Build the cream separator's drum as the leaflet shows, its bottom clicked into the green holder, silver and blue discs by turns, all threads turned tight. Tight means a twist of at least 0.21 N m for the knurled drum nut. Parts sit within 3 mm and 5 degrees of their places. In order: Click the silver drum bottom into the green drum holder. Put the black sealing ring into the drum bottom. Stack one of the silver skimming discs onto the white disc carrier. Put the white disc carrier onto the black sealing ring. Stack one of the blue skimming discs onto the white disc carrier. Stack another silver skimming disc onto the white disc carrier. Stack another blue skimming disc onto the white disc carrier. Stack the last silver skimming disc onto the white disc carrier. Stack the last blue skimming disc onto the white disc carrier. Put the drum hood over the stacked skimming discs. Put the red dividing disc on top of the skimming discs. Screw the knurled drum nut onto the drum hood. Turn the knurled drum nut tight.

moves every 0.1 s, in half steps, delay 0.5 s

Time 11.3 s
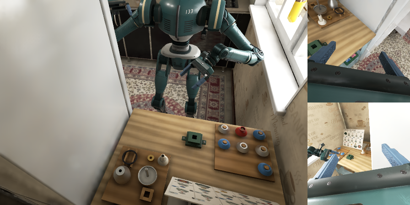C547 R452584479531516406405495468110e413647538 L533651424424557468461500592110e635650470

B510513502
B514520503
B517525503
B520529503
B523532504
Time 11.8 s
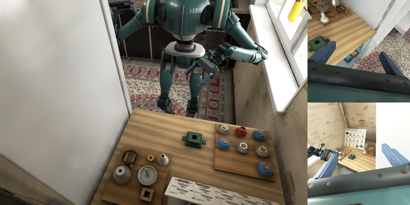C547 R456584480531516406406495468110e420647540 L538651425424557468461500592110e642650472

B525534504
B526535504
B526536504
B524535505
B523532504
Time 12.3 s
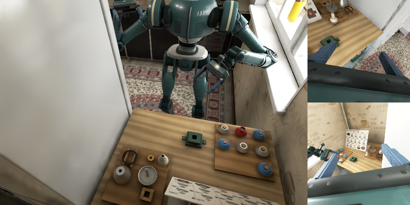C547 R465584469532516407406495467110e428647528 L548651415425557467460500592110e651650462

B521529504
B519525503
B515521503
B511515502
B506509501
